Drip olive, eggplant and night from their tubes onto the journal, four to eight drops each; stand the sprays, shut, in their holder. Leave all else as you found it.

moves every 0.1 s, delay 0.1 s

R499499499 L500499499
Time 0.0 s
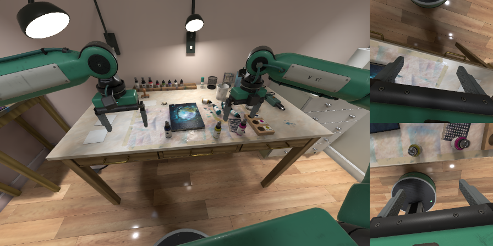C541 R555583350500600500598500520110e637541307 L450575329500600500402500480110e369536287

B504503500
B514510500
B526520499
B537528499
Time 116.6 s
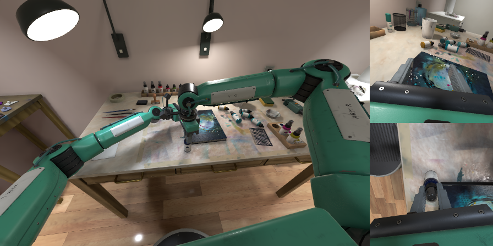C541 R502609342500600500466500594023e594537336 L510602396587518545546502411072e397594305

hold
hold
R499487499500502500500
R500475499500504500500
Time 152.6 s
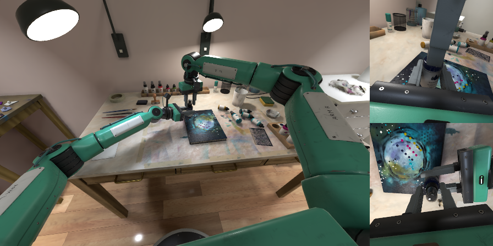C541 R506596393500600500413500451035e584543340 L510602396587518545546501411032e397594305

R499499499501444500500
R500499499501445500500
R500499498500445500500e497501501
R500499499500445500500
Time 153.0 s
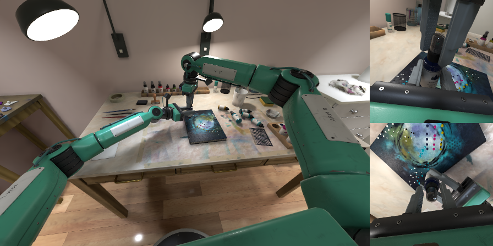C541 R506596393500600501474501403035e584545341 L510602396587518545546501411032e397594305

R500498499500445500500
R500499499500454500500
R500499499500475499500
hold
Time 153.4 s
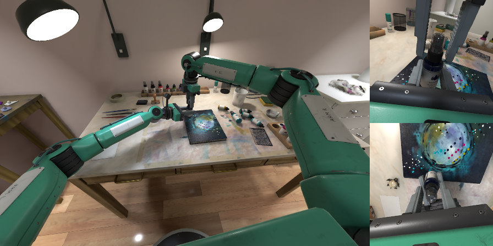C541 R506596393500600500547500411035e584545341 L510602396587518545546501411032e397594305

hold
hold
hold
hold
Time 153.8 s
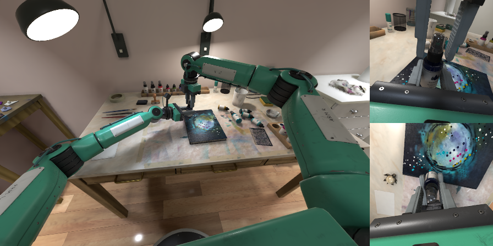C541 R506596393500600500552500415035e584545341 L510602396587518545546501411032e397594305

hold
R500499499500500500466
hold
hold
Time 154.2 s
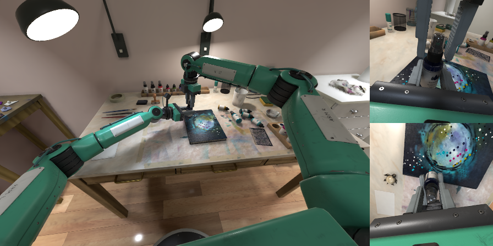C541 R506596393500600500552500415023e584545341 L510602396587518545546501411032e397594305

hold
R500499499500510500500
R500499499500530500500
R500499499501547500500
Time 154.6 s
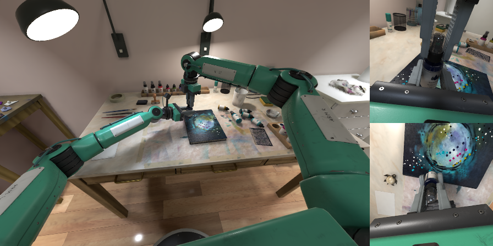C541 R506596393500600500548500412023e584545341 L510602396587518545546501411032e397594305

R500499499501554500500
R499499499501556501500
R499499499501556501500
R500499499501555501500e498495500
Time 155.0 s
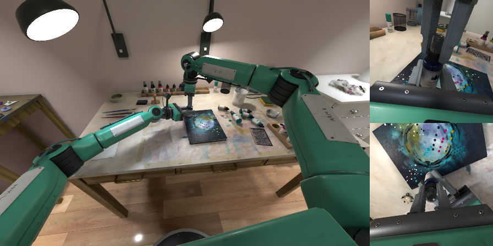C541 R506596393501600500478500402023e584545341 L510602396587518545546502411032e397593305

R500499499501555501500
R499499500501556500500
R499499500501556500500
R500500500501555500500
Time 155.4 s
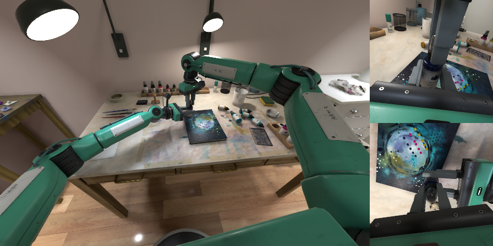C541 R506596393500600499415500447023e583543340 L510602396587518545546502411032e397593305

R500499500502555500500
R500499500502555500500
R500499500502556500500
R500500500502556500500e498493499
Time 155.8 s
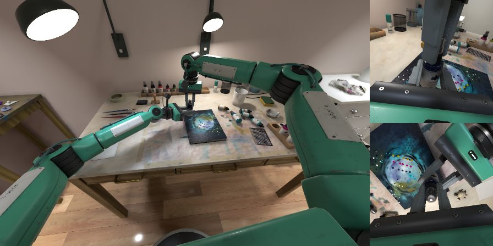C541 R506596393500600499403500523023e583541340 L510602396587518545546502411032e397594305

R500500500501555499500
R500499500501555499500
R501499500501555499500
R501500500502550499500
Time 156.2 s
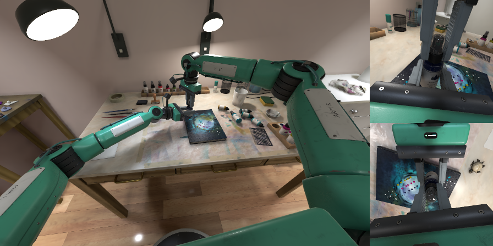C541 R506596393499600499448501586023e583539340 L510602396587517545546502411032e397594305

R501499500502538499500
R501500500501525499500
R501500500501513499500
hold
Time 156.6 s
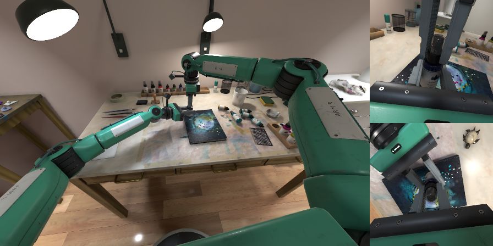C541 R506596393499600499500501600023e583537339 L511602396588517544544502410032e397595304

hold
hold
hold
hold
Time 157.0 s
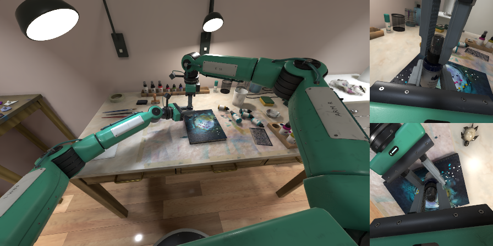C541 R506596393499600499504501600023e583537339 L511602396588518544544502410032e397595304

hold
L499499499500498500540
hold
hold
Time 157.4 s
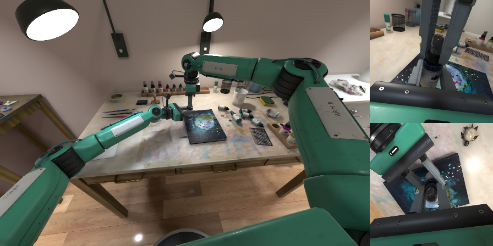C541 R506596393499600499504501600023e583537339 L511602396588517544545502410036e397595304

hold
hold
hold
R503499500
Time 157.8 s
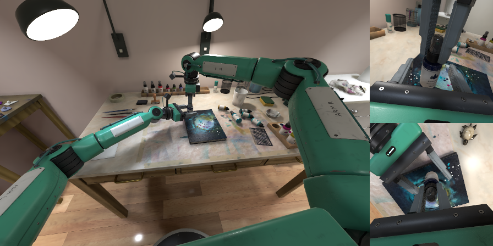C541 R506596393500600500505500600023e583537339 L510602396587518545546502411072e397594304

R513499506
R525499511 L498497498
R533499512 L495491496499499499500
R539498510 L491486493
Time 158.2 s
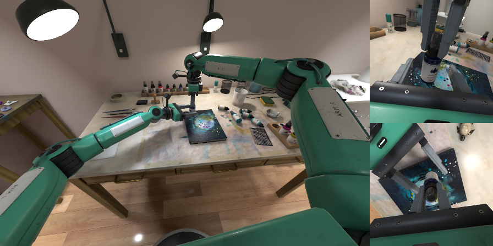C541 R511596396500600500505500600023e586538339 L510602396587518545546502411072e396594304

R545498504 L488483491499500499500
R551498498 L486483491
R555499492e540501483 L485482491
R556499489e541501480 L486483491
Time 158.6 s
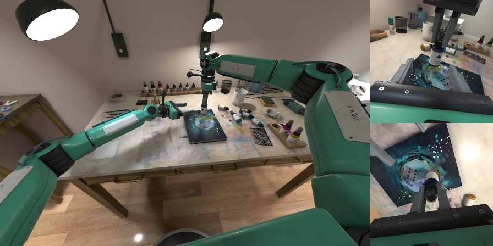C541 R529596399500600500505500600023e599539334 L505596393587517546547500412072e391589303

R556499488e540503478 L486484492
R556499488e538505477 L489487494
R556499487 L494493496
R556498487 L499496498
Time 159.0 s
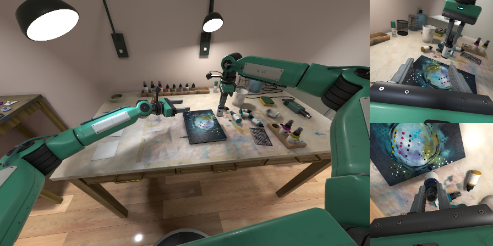C541 R553596395500600500505500600023e617540325 L500590390587517546547500411072e385585301

R556499487
R556499488
R555499487
R555498487
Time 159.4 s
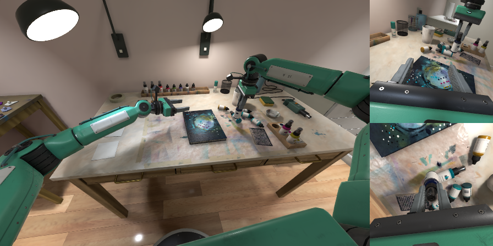C541 R577596390500600500505500600023e631543313 L500590390587517546546500411072e384584301

R555498487e523506473
R555499488 L499499499
R555499488
R554500488
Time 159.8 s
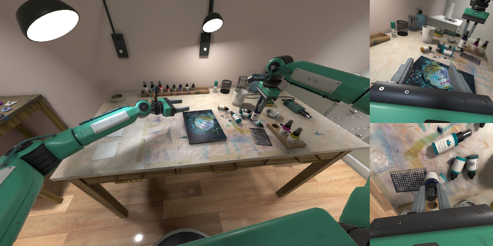C541 R600597386500600500505500600023e642547301 L500590390587517546546500411072e384585301

R549501489
R541502490
R530504492
R520504495
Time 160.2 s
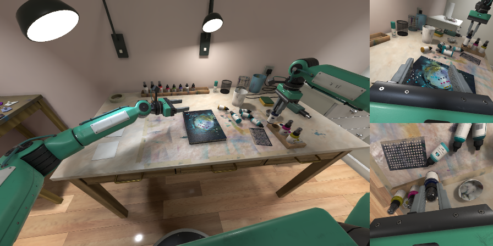C541 R620598382500600500505500600023e648551292 L499590390587517546546500411072e384585301

R510502497
hold
hold
hold
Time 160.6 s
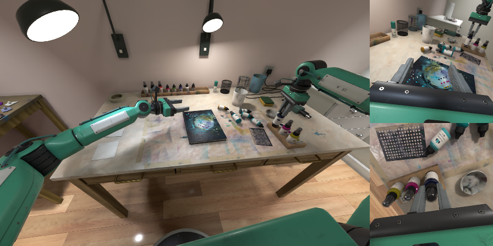C541 R626599380500600500505500600023e650552290 L499590390587517546546500411072e384585301

hold
hold
hold
hold
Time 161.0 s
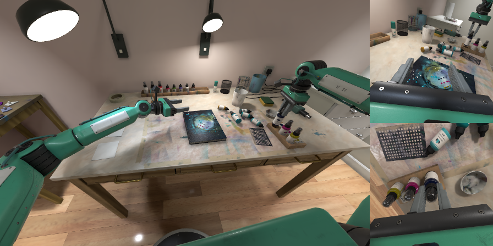C541 R626599380500600500505500600023e650552290 L499590390587517546546500411072e384585301

hold
hold
hold
hold
